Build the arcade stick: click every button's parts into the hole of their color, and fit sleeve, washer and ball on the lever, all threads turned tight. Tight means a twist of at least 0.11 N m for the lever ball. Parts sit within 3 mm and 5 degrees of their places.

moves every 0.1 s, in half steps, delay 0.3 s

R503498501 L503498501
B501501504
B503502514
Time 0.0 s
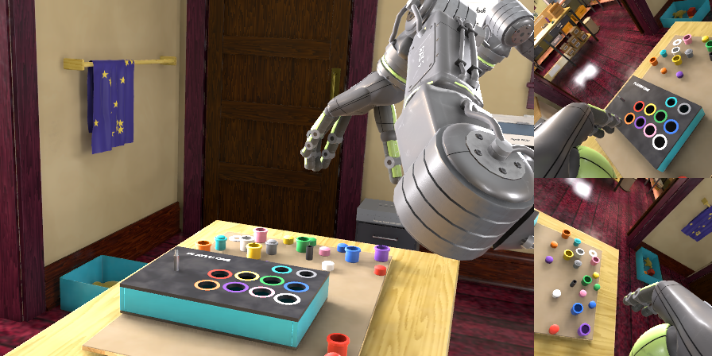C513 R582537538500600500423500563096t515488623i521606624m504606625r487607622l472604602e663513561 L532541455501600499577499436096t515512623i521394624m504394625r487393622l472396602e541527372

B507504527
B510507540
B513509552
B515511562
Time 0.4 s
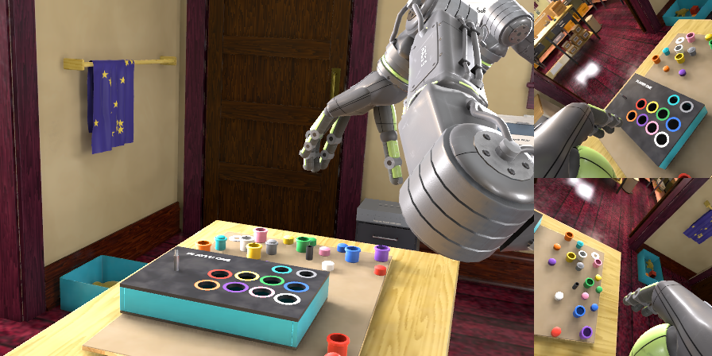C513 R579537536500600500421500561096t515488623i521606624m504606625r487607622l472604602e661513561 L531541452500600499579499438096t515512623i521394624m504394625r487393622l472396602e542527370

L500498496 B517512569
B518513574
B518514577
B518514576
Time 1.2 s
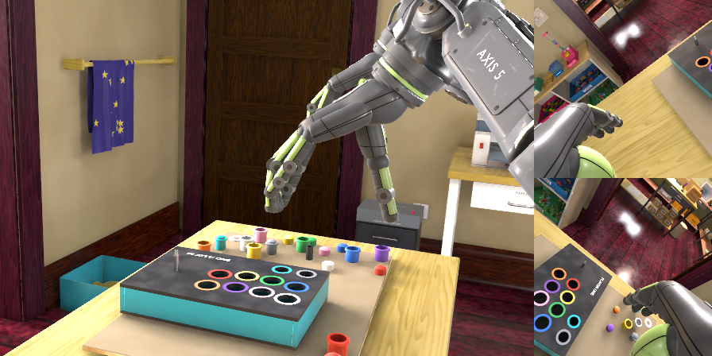C513 R531537498500600500404500527096t515488623i521606624m504606625r487607622l472604602e600513554 L519541402501600500596499473096t515512623i521394624m504394625r487393622l472396602e559527332

B509507537
B506504524
B503502510
hold
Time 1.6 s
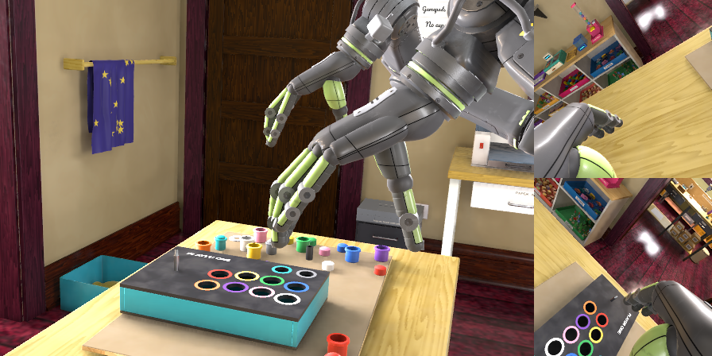C513 R515537477500600501401500510096t515488623i521606624m504606625r487607622l472604602e573513542 L520541379501600500599499489096t515512623i521394624m504394625r487393622l472396602e572527317

R504498504
hold
hold
hold
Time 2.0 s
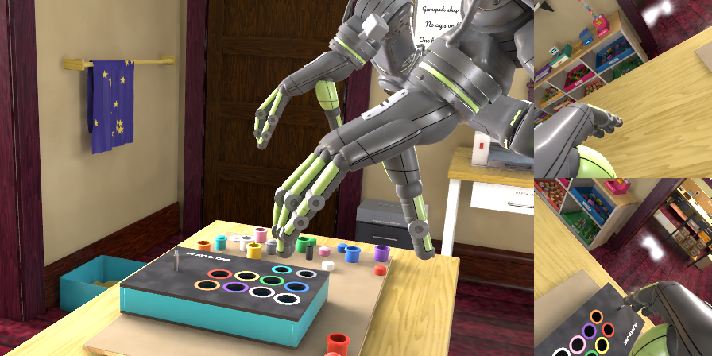C513 R513537473500600500400500507096t515488623i521606624m504606625r487607622l472604602e567513539 L521541376501600500600499492096t515512623i521394624m504394625r487393622l472396602e576527313

hold
hold
hold
E493499
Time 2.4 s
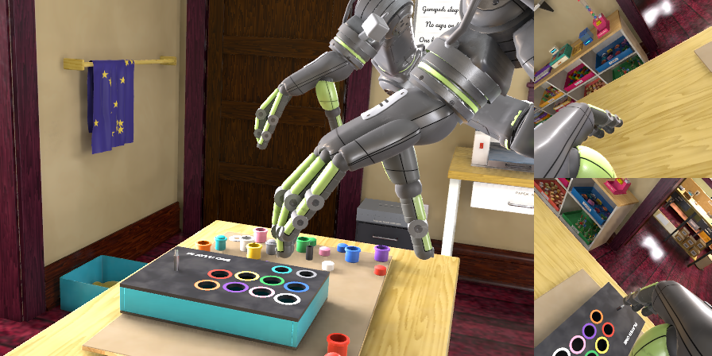C513 R513537473500600500400500507096t515488623i521606624m504606625r487607622l472604602e567513539 L520541376501600500600499492096t515512623i521394624m504394625r487393622l472396602e575527314

E472497
E440493
E406489
E383486
E374485
E384486
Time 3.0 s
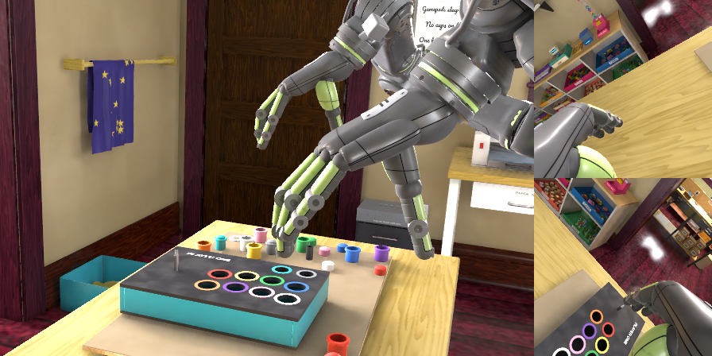C513 R513537473500600500400500507096t515488623i521606624m504606625r487607622l472604602e567513539 L520541376501600500600499492096t515512623i521394624m504394625r487393622l472396602e575527314

E410489
E445493
hold
hold
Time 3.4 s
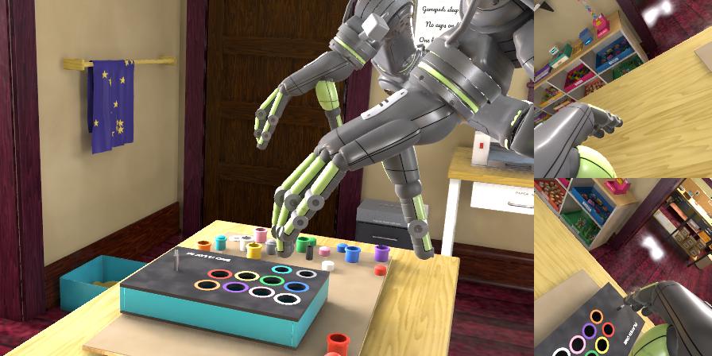C513 R513537473500600500400500507096t515488623i521606624m504606625r487607622l472604602e567513539 L520541376501600500600499492096t515512623i521394624m504394625r487393622l472396602e575527314

hold
hold
hold
hold
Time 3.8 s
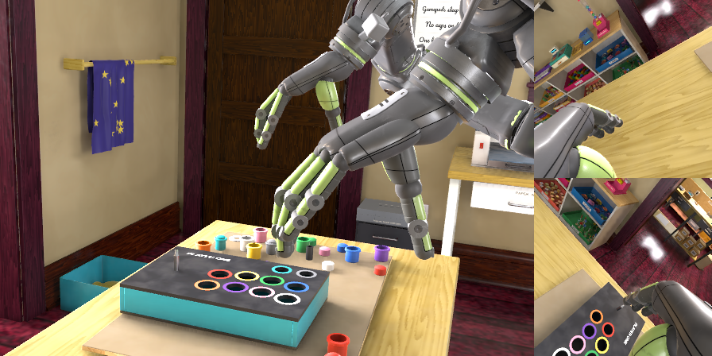C513 R513537473500600500400500507096t515488623i521606624m504606625r487607622l472604602e567513539 L520541376501600500600499492096t515512623i521394624m504394625r487393622l472396602e575527314

hold
Rr500498500
Ri501500500m501500500r500475500l501490505
Ri502500500m502500500r501445484l504460505
Ri502500500r502442458l507439483
Rr502465448l506451456
Rr501489468l503479457
